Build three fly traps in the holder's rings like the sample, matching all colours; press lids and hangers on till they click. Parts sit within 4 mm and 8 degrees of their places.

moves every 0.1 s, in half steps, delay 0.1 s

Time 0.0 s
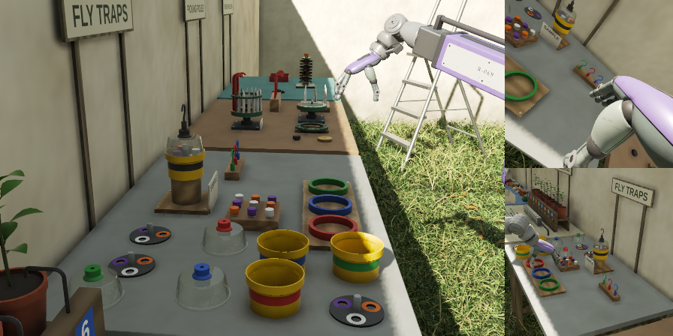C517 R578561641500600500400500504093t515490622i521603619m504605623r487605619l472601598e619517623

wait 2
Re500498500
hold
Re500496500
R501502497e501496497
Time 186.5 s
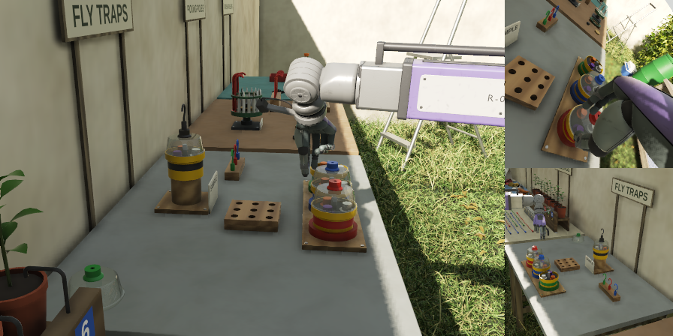C517 R523576515502600501522499597037t515521622i523573623m506574623r492531578l482532570e542527478

R379508432497448503500
R379512432497446503500
R379516432499448504500
R379518432499450504500
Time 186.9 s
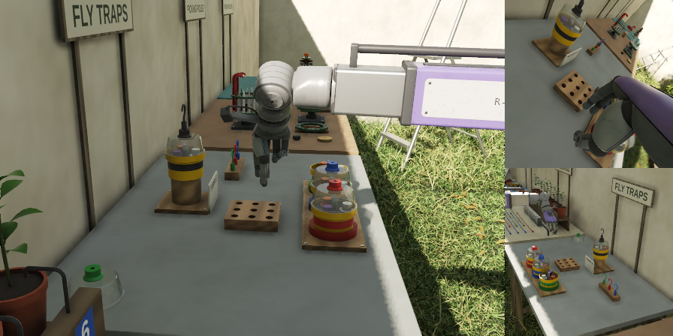C517 R499578501502600500487500599037t515521622i523573623m506574623r492531578l482532570e528529469

R381520431499448503500
R382522433499448503500
R382526433499448503500
R381528431499448503500
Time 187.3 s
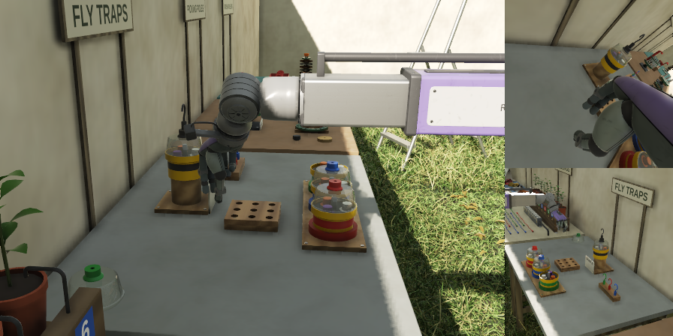C517 R474582487501600500453500588037t515521622i523573623m506574623r492531578l482532570e513532461

R382530433499450503500
R382532433499450503500
R383536435499450503500
R385538436499450503500
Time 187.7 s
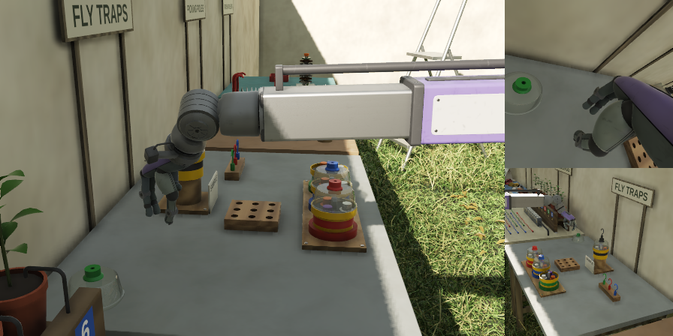C517 R453588475501600501429500570037t515521622i523573623m506574623r492531578l482532570e500536457

R394538439499454503500
R413538452498462501500
R439536467496474501500
R467528481497484503500
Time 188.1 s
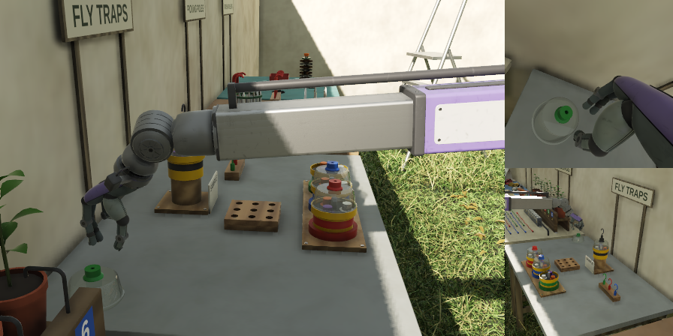C517 R432595463501600501411501545037t515521622i523573623m506574623r492531578l482532570e483543453

R487516492
hold
hold
R503498503500500500500
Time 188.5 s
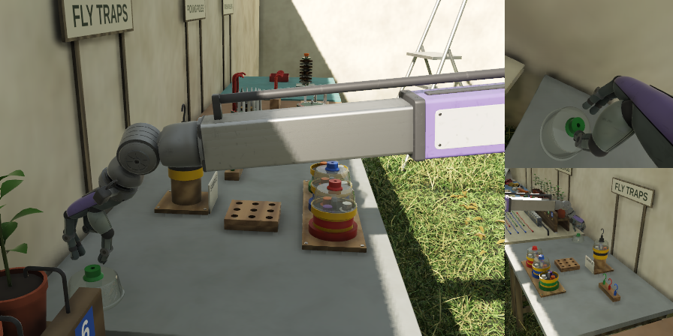C517 R427599460500600500408500538037t515521622i523573623m506574623r492531578l482532570e479547453

hold
R501508504
R501520504
R503526503
R503526503
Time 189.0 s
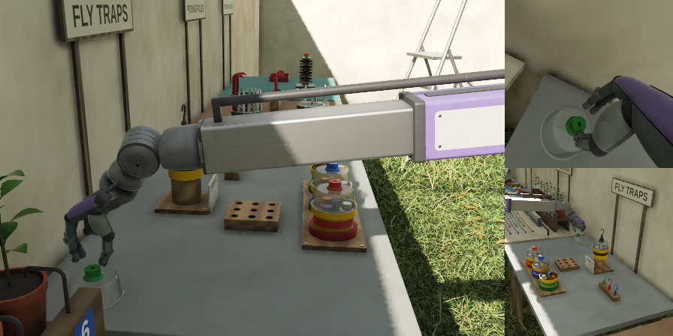C517 R427602460500600500408500538037t515521622i523573623m506574623r492531578l482532570e479550453

R503524501
R501520502
R503512501
hold
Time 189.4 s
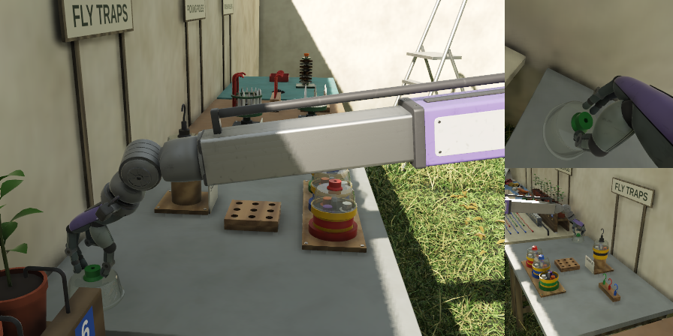C517 R427607461500600500408500538037t515521622i523573623m506574623r492531578l482532570e479554453

R503498501
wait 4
R503496501
hold
hold
hold
Rt500503500i500499500m500498500
Rt500505500i500497500m500496500
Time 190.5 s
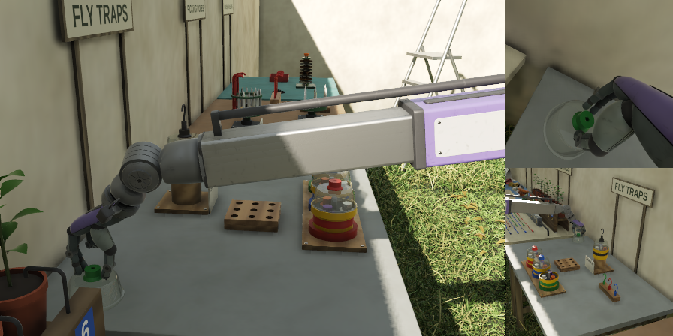C517 R427607461500600500408500538036t515522622i523573623m506573622r492531578l482532570e479553453

hold
Rt500504500i500497500m500496500
Rt500504500i500497500m500496500
Rt500504500i500497500m500496500
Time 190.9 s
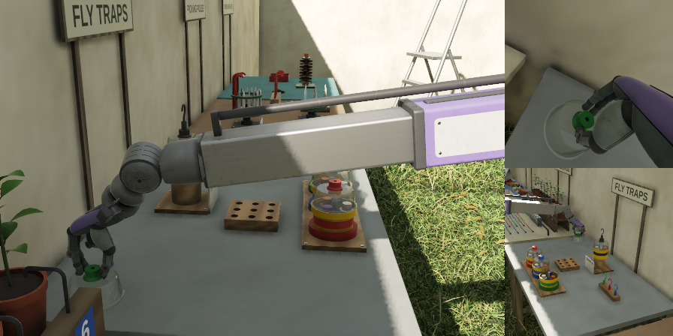C517 R427607461500600500408500538027t515527622i523570623m506568622r492531578l482532570e479553453

Rt500504500i500497500m500496500
Rt500499500i500497500m500496500
Ri500497500m500501500
Ri500496500
Ri500496500
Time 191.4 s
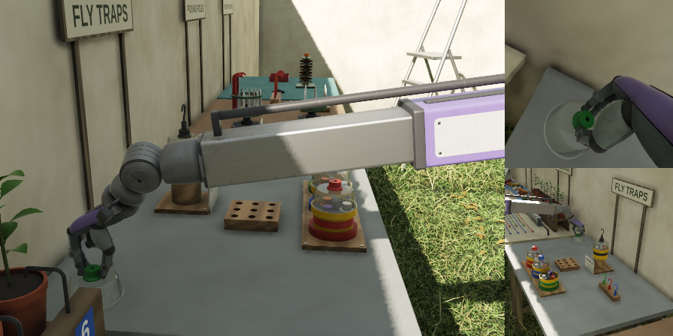C517 R427607461500600500408500538024t515527622i524566623m506567623r492531578l482532570e479553453

Rt500506499i500499500m500497500
Rt501512497i499497499m500494498r500499496l501499497
Rm500494498l501499496
R504492505t501512497i499494499m500494498r500499496l502499496
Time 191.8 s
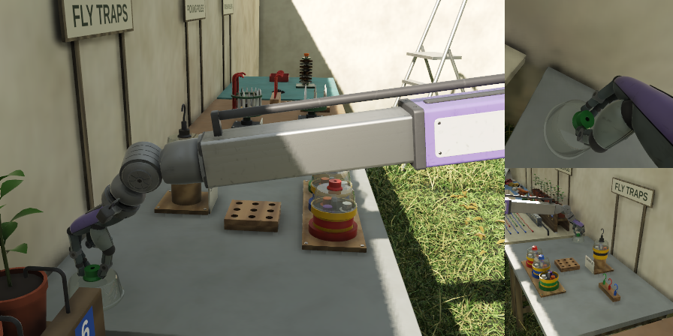C517 R427607461500600500408500538021t515529622i524566623m506565623r492531577l482532569e479553453

R513478515t501513496i499493499m499492498r500499496l502499496
R529462531t501516495i499491498m499491497r500499496l501499496
R549454554r500499496l501499496
R567452573r500499496l501499496
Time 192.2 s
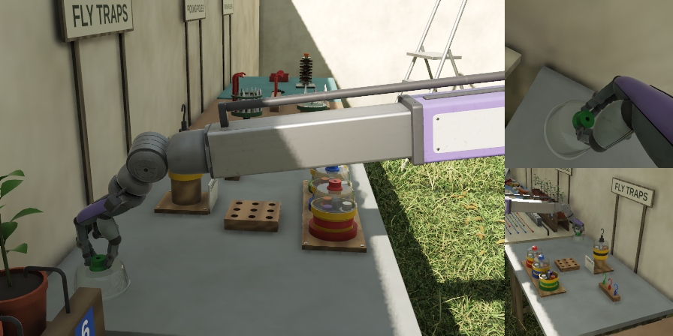C517 R432602466500600500408500538020t515530622i523564623m506565623r492529572l484530563e485548458

R580452586i499493498r500499496
R584456593
R587460596502500499500t502518494i499492498m500491497r500499496l500501499
R588460598t502520492i499490497m500490496r500500496l500501499
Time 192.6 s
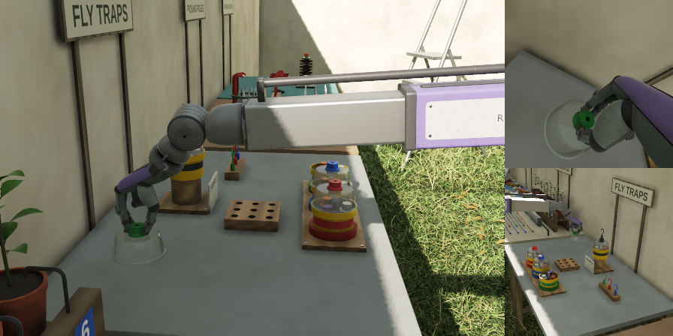C517 R449593484500600500408500538020t515530622i523564623m506565623r492528569l484530559e501541473

R590462597t502522491i499489497m500489495l500501499
R590464597r500500497l500501499
R590466597r500500497
R588466598t502521492m500488495l500500499
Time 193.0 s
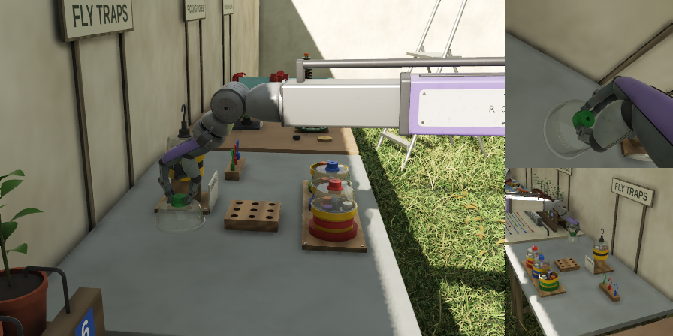C517 R467586504500600500408500538019t515531622i524564622m506565623r492528566l483531557e518535489

R590468597
R590470597
R591470599
R590472597r499501498
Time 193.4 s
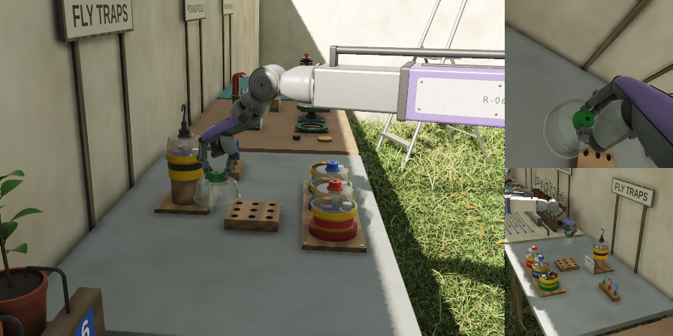C517 R485580524500600500408500538019t515530622i525564622m507565623r492528565l483531556e535530506

R590476597
R590476597
R591476599
R591478599
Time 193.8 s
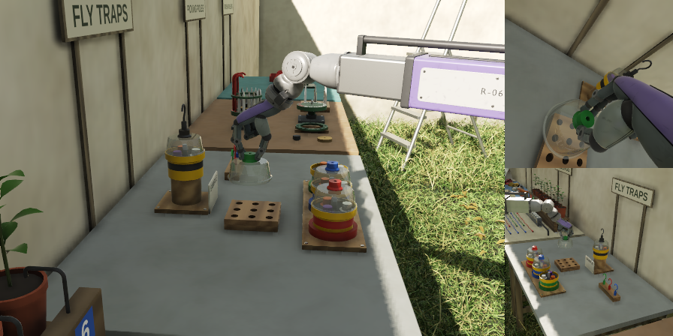C517 R503575544500600500408500538019t515530622i525564622m507565623r492529564l483531556e550526522

R590482597
R590482597
R591484599
R591486599t503521491
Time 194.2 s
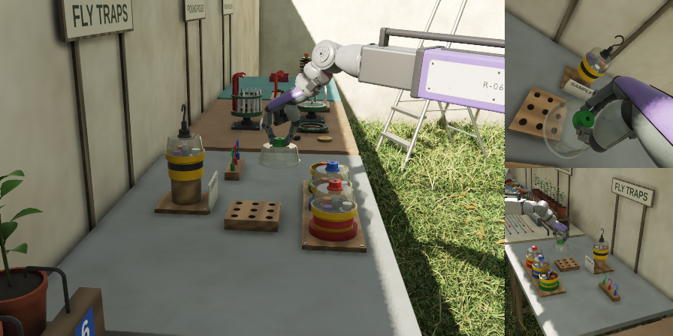C517 R521572564500600500408500538019t515530622i525564622m507565623r492529564l483531556e565523538

R591492599498500494500
R591496601497500490500
R589502600497500490500
R584512593497502490500
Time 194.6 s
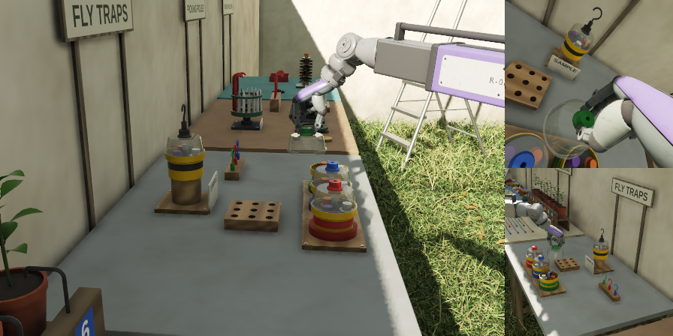C517 R539571584504600498408504538019t515530621i525564622m507565623r492529564l483531556e578521557

R575526583497502490500
R559536565497500490500
R536540541496500489500
R517534520499500490500t504521492i497489497
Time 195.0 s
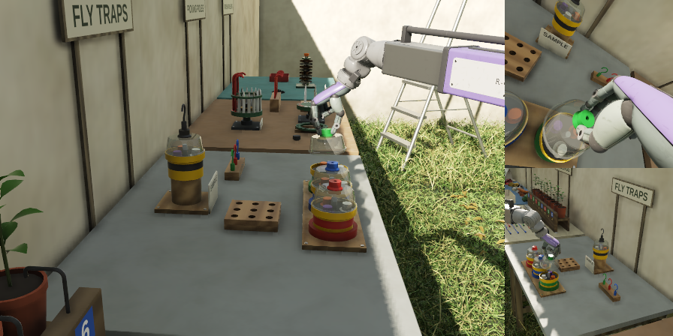C517 R552578598510599495408511538019t515530621i525564622m507565623r492529564l483531556e585526571

R504518505
Rt503519494i498490498
R499498498500500500500t501514495i499492498m499491497
hold
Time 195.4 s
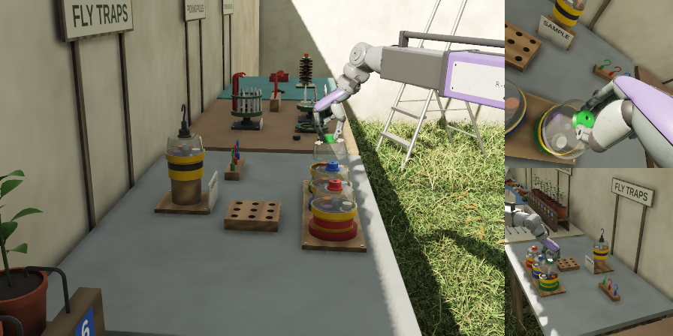C517 R552580599513599495408514538019t517530622i524565623m507564622r492529564l483531556e585527572

Rm499492497
R499512498
R499528498502500499500
R501532497503500501500
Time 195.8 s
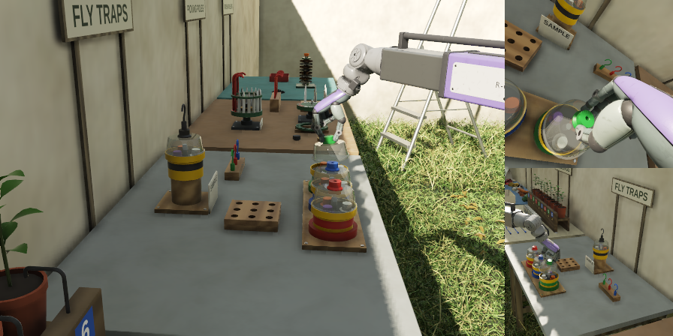C517 R552583599513599495408514538019t517530621i524564623m506564623r492529564l483531556e585530572

R501522497503500501500
R501512497
R499508498
R496504499501500502500
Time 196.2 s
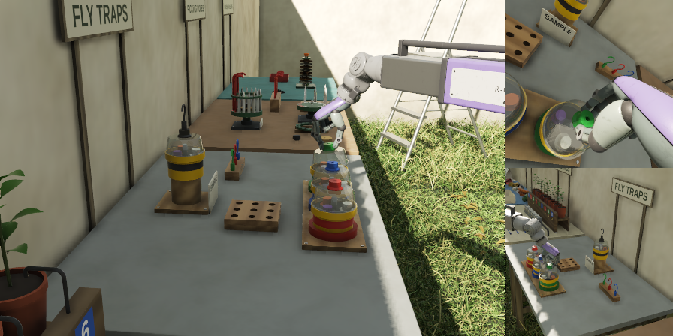C517 R552587599512599496408513538019t517530621i524564623m506564623r492529564l483531556e585533571

R492502502501500504500t500515495
R498504501503500510500
R507508496507500515500
R513508494507500515500
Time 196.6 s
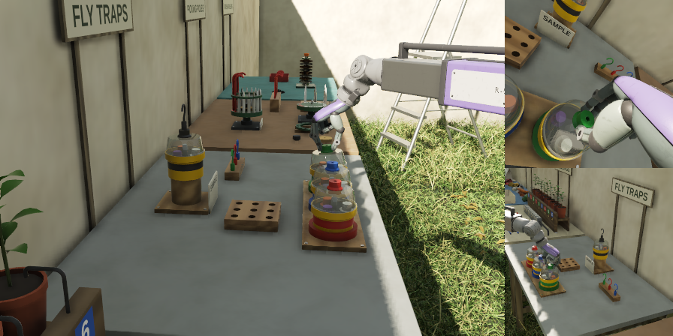C517 R552588599506600498408506538019t516530622i524564622m506564623r492529564l483531556e587535570

R513506494506500513500
hold
Rt500516495m500491497
Rt500515495m500492497
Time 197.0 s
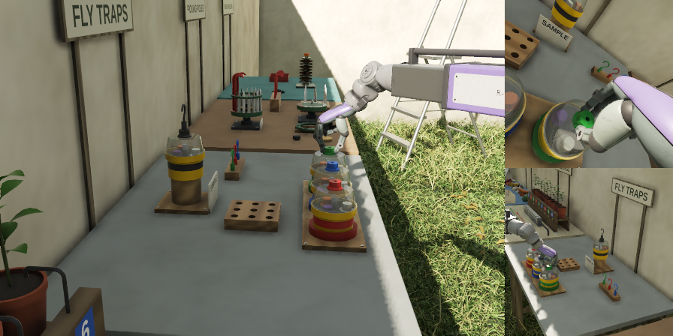C517 R553589598501600501408500538020t516529622i524564622m506564622r492529564l483531556e591537568

Rt500516495
Rt500515495
R502502499
R502508499
R502512499t500518494i498492498m500491496
R500516500t501520493i498491498m500490496
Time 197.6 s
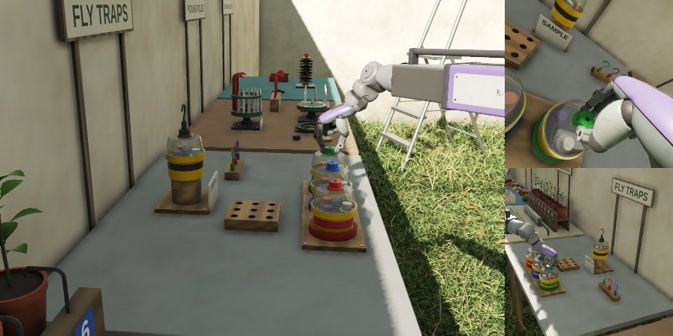C517 R553589598500600501408500538020t516529622i524564622m506564622r492529564l483531556e591538568

R500522500t501522492i498490497m500489496
R500526500
R500528500t502523492i499490498
Rt502522492
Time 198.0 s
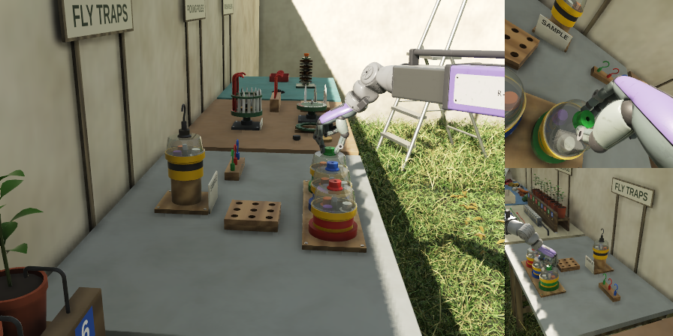C517 R553590598500600502408499539019t515530621i523564622m507565622r492529564l483531556e591538568

R500522500
R500510500
R500502500
hold
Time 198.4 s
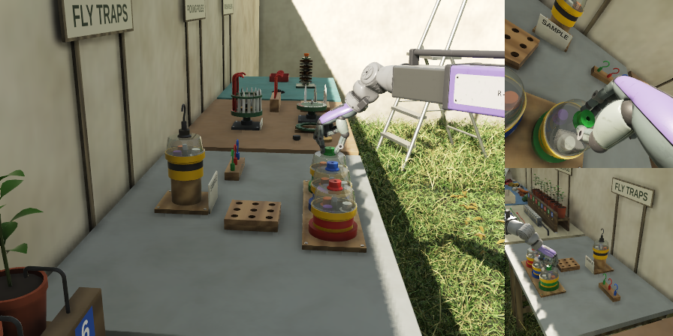C517 R553590598500600501408500539019t516530621i524564623m507565622r492529564l483531556e591538568

R500502500
hold
hold
R500498500500500500500
hold
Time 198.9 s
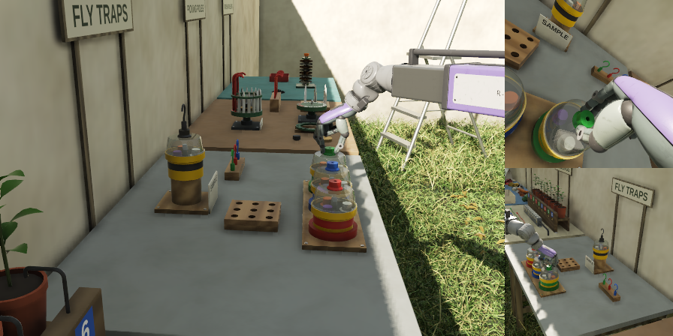C517 R553590598500600501408500539019t516530622i524564623m507565623r492529564l483531556e591538568

hold
R499500498
Rt501516495i499493498m499492497r500500499
Rt500505499i500498500m500498500
Rt500499500i500501500m500501500r499500500
Rr499500500
Ri500501500m500501500r500500499
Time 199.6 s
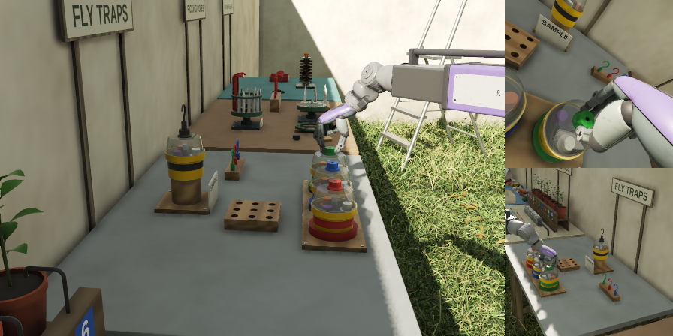C517 R553589598500600501408500539023t515528622i524565623m507566623r492529564l483531556e591538568

Rt500500499i500501500m500501500r500500499
Rt500497500i500504500m500504500
Rt500493500i500509499m500507500r500500503l500500504
Rt500493500i499509499r500501506l500500505
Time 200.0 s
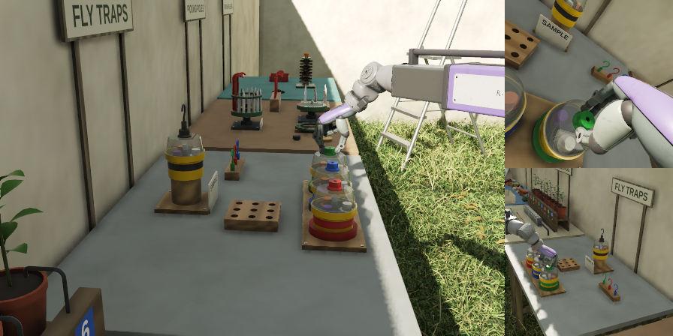C517 R553590598500600501408500539029t515525622i524569623m507570623r492528565l483531557e591538568

Rt500496500i499505500l500501510
Rt500499500r499502509l500500506
Rl500500506
R502496499i500499500r500502505l500500505
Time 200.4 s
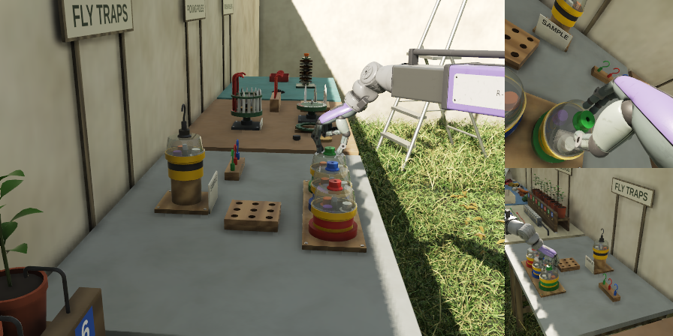C517 R553590598500600501408500539038t515521622i523574623m507573623r491530575l482531565e591538568

R502484499r500501503l500502505
R500470500498500501500
R499462498l500501502
R499464498498500501500
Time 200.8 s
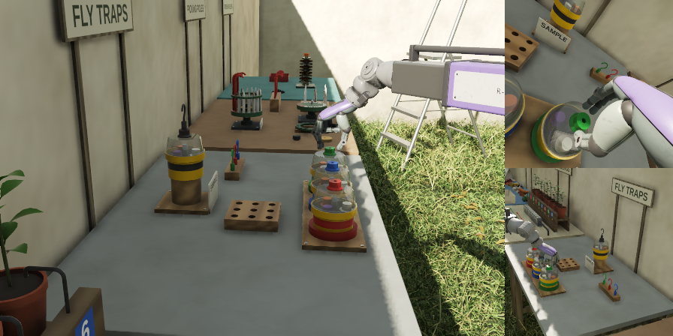C517 R553585598500600500408500539037t515521622i523573623m507573623r491531578l482532570e591534568

R501478497l500500501
R500490500
hold
hold
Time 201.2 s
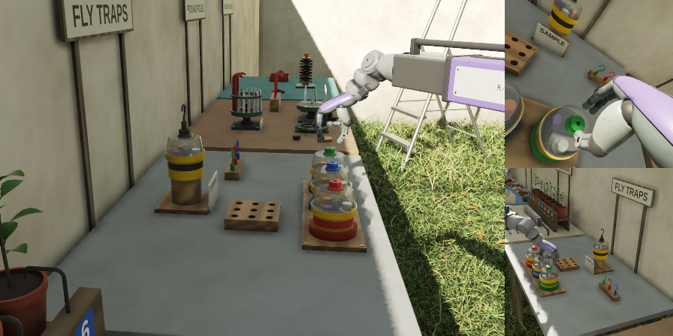C517 R553582598500600500408500539037t515521622i523573623m507573623r491531579l482532570e591532569

hold
hold
hold
R501500496
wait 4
B499497500
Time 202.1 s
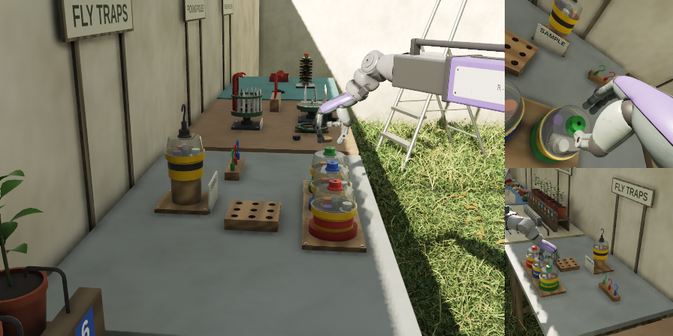C517 R553582598500600500408500539037t515521622i523573623m507573623r491531579l482532570e591532568

B498492500
R500500500 B498487500
B497482500
B495477500
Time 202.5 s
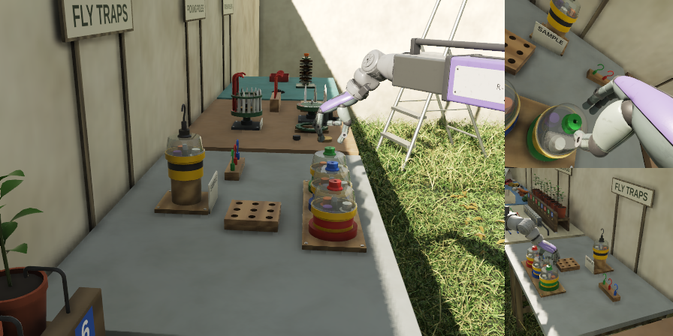C517 R554582601500600500408500539037t515521622i523573623m507573623r491531579l482532570e592532571

B494472499
B493468499
B492463500
B491459500
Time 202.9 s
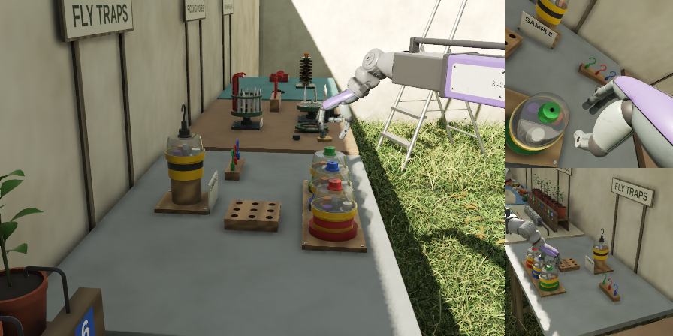C517 R558582615500600500408500539037t515521622i523573623m507573623r491531579l482532570e596532587

B491455499
B490451499
B489448499
B488445499
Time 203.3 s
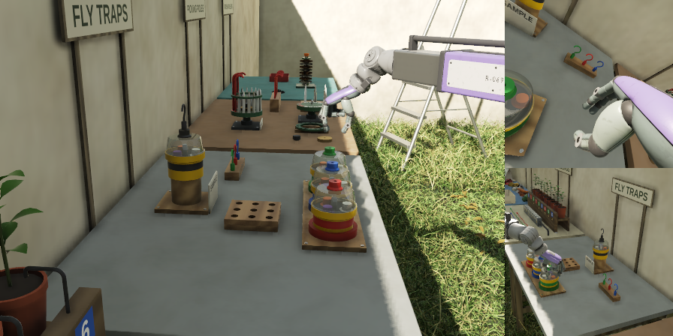C517 R563582635500600500408500539037t515521622i523573623m507573623r491531579l482532570e602532608

B488441499
B488439500
B487437500
B486435499
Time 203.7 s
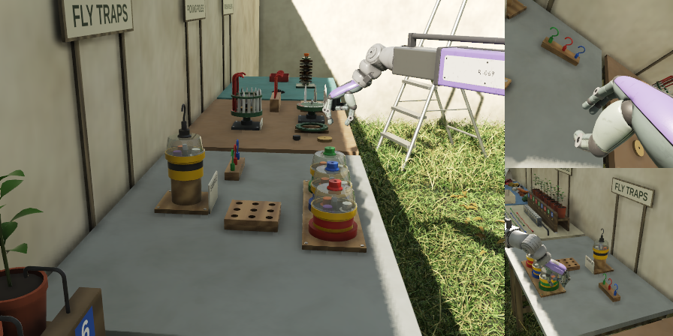C517 R570582662500600500408500539037t515521622i523573623m507573623r491531579l482532570e609532635

B486433499
B486433499
B486432499
B486432499
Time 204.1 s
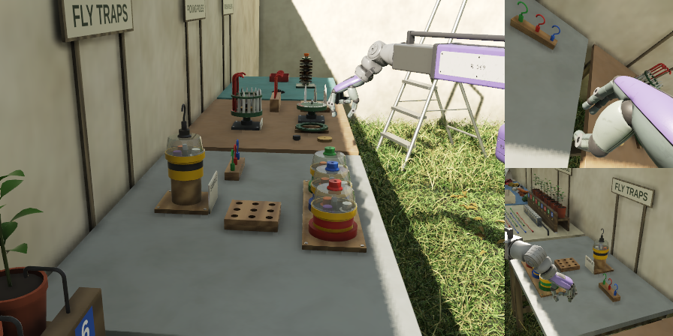C517 R578582691500600500408500539037t515521622i523573623m507573623r491531579l482532570e617532665

B486433499
B485433499
B486434499
B486434499
